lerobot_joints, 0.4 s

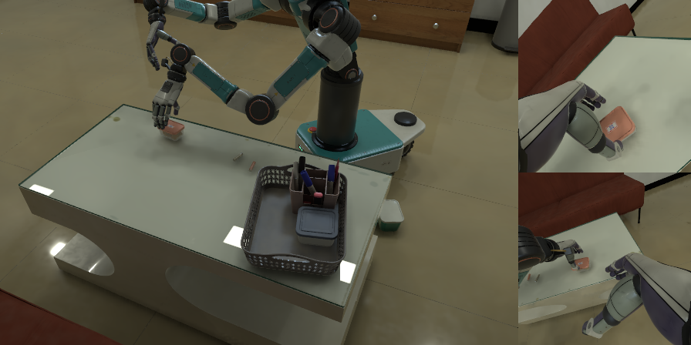R joints 64 49 -18 96 94 -88 32, 611 -222 614, -45 62 -64, 89 29 -34, 93, tips 15 -10 122, 21 103 119, 4 105 123, -13 105 119, -28 102 98. L joints 68 0 -44 89 -9 -110 68, 688 0 499, 0 0 -100, -83 -55 0, 76, tips 15 -2 122, 21 -93 122, 4 -93 123, -12 -94 120, -28 -93 103. Torso joints 18. Camera 853 1325 1347, -27 -71 -65, -93 37 -2
{"right_j1.pos": 64.0, "right_j2.pos": 49.3, "right_j3.pos": -18.1, "right_j4.pos": 96.0, "right_j5.pos": 93.6, "right_j6.pos": -88.0, "right_j7.pos": 31.6, "right_grip.pos": 100, "right_thumb_x.pos": 14.8, "right_thumb_y.pos": -9.8, "right_thumb_z.pos": 122.0, "right_index_x.pos": 21.3, "right_index_y.pos": 103.4, "right_index_z.pos": 119.1, "right_middle_x.pos": 4.0, "right_middle_y.pos": 105.1, "right_middle_z.pos": 122.9, "right_ring_x.pos": -12.5, "right_ring_y.pos": 105.4, "right_ring_z.pos": 119.5, "right_little_x.pos": -28.4, "right_little_y.pos": 101.5, "right_little_z.pos": 98.4, "left_j1.pos": 68.5, "left_j2.pos": -0.4, "left_j3.pos": -43.6, "left_j4.pos": 89.4, "left_j5.pos": -8.8, "left_j6.pos": -109.5, "left_j7.pos": 68.5, "left_grip.pos": 82, "left_thumb_x.pos": 15.2, "left_thumb_y.pos": -1.8, "left_thumb_z.pos": 122.0, "left_index_x.pos": 21.0, "left_index_y.pos": -93.1, "left_index_z.pos": 122.0, "left_middle_x.pos": 4.1, "left_middle_y.pos": -93.1, "left_middle_z.pos": 122.9, "left_ring_x.pos": -12.4, "left_ring_y.pos": -93.8, "left_ring_z.pos": 119.6, "left_little_x.pos": -27.8, "left_little_y.pos": -93.3, "left_little_z.pos": 102.6, "t1.pos": 17.6}

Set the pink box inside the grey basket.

{"right_j1.pos": 64.0, "right_j2.pos": 49.2, "right_j3.pos": -18.2, "right_j4.pos": 95.9, "right_j5.pos": 93.6, "right_j6.pos": -88.0, "right_j7.pos": 31.5, "right_grip.pos": 100, "right_thumb_x.pos": 14.8, "right_thumb_y.pos": -9.7, "right_thumb_z.pos": 122.0, "right_index_x.pos": 21.3, "right_index_y.pos": 103.4, "right_index_z.pos": 119.1, "right_middle_x.pos": 3.9, "right_middle_y.pos": 105.1, "right_middle_z.pos": 122.9, "right_ring_x.pos": -12.6, "right_ring_y.pos": 105.3, "right_ring_z.pos": 119.5, "right_little_x.pos": -28.4, "right_little_y.pos": 101.5, "right_little_z.pos": 98.4, "left_j1.pos": 65.9, "left_j2.pos": 0.1, "left_j3.pos": -44.5, "left_j4.pos": 87.1, "left_j5.pos": -9.5, "left_j6.pos": -105.1, "left_j7.pos": 70.3, "left_grip.pos": 82, "left_thumb_x.pos": 15.1, "left_thumb_y.pos": -2.5, "left_thumb_z.pos": 122.1, "left_index_x.pos": 21.1, "left_index_y.pos": -93.0, "left_index_z.pos": 122.1, "left_middle_x.pos": 4.1, "left_middle_y.pos": -92.9, "left_middle_z.pos": 122.9, "left_ring_x.pos": -12.4, "left_ring_y.pos": -93.5, "left_ring_z.pos": 119.6, "left_little_x.pos": -27.8, "left_little_y.pos": -93.3, "left_little_z.pos": 102.7, "t1.pos": 17.9}
